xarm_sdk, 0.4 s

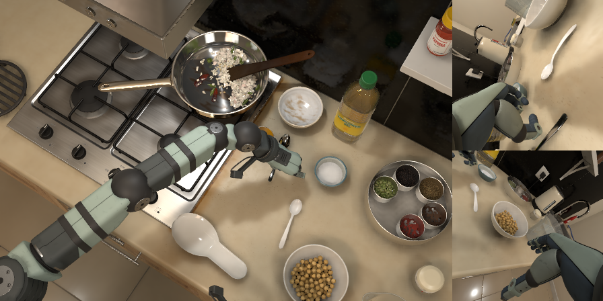R 561 35 129, 0 0 -100, 100 0 0, 81, tips 13 -10 103, 18 89 104, 3 90 105, -11 90 102. L 707 393 32, 16 15 -98, -80 59 -5, 12, tips 14 -22 90, 14 -57 91, 5 -36 62, -9 -33 56. Camera 464 -82 1388, 7 38 -92, 98 -22 -2
right.set_servo_cartesian([560.9, 34.8, 128.9, -179.9, 0.1, 90.1])
right.set_gripper_position(850)
right.move_thumb(12.5, -10.3, 103.3)
right.move_index(17.8, 89.0, 104.3)
right.move_middle(3.3, 89.6, 105.3)
right.move_ring(-10.6, 89.9, 102.2)
left.set_servo_cartesian([706.7, 392.7, 32.3, -177.2, 12.4, -125.9])
left.set_gripper_position(130)
left.move_thumb(14.0, -21.6, 90.4)
left.move_index(14.4, -56.7, 91.3)
left.move_middle(4.9, -36.3, 62.1)
left.move_ring(-8.7, -33.4, 55.9)

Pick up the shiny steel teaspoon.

right.set_servo_cartesian([560.9, 34.4, 128.8, -179.9, 0.1, 90.1])
left.set_servo_cartesian([693.5, 432.3, 8.6, -177.3, 12.7, -120.4])
left.set_gripper_position(136)
left.move_index(14.2, -56.1, 91.6)
left.move_middle(4.9, -36.4, 62.1)
left.move_ring(-8.7, -33.4, 56.0)
